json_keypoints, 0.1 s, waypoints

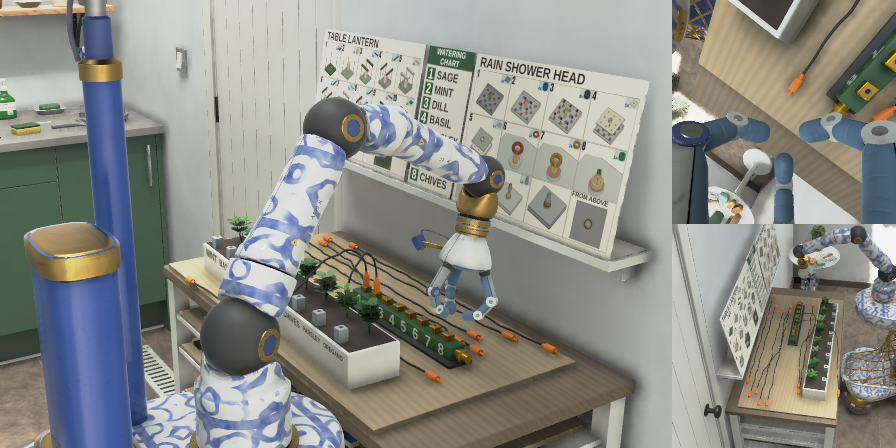R 500 62 987, -27 -6 -96, 96 3 -27, 30, tips 0 -23 133, 20 12 132, -20 11 132. Base. Camera -423 -1028 1623, 50 81 -31, 85 -53 0
{"arm": {"points": [532.5, 70.1, 1102.5, 476.1, 61.6, 994.0, 524.2, 63.0, 980.4], "thumb": [0.0, -22.9, 132.6], "index": [20.3, 11.8, 132.4], "middle": [-19.6, 11.3, 132.3]}, "base": [0.0, 0.0, 0.000]}

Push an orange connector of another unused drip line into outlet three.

{"arm": {"points": [520.5, 88.6, 1037.6, 464.6, 80.7, 928.9, 512.5, 82.1, 915.5], "thumb": [0.0, -22.9, 133.1], "index": [20.3, 12.0, 132.4], "middle": [-20.4, 11.7, 132.6]}}
